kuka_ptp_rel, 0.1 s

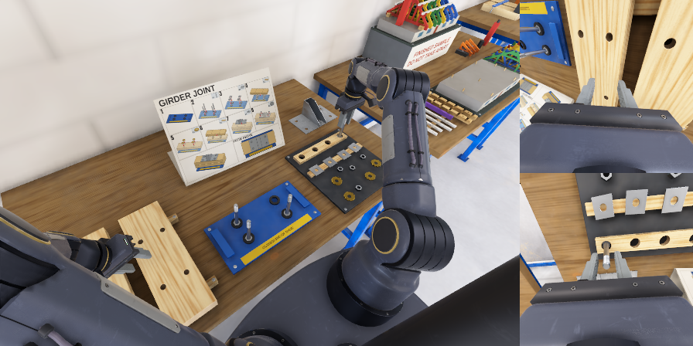R joints 34 55 -12 42 -6 71 -39, 521 -598 81, 0 0 -100, 0 100 0, 30. L joints 6 29 -19 110 26 40 136, 429 251 97, 11 -42 -90, 5 91 -42, 42. Torso joints 582. Base. Camera 43 192 760, 51 -41 -76, -59 -80 3

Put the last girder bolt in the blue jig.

R: PTP_REL {A1 0.03, A2 0.02, A3 0.00, A4 0.12, A5 0.00, A6 -0.14, A7 -0.02}
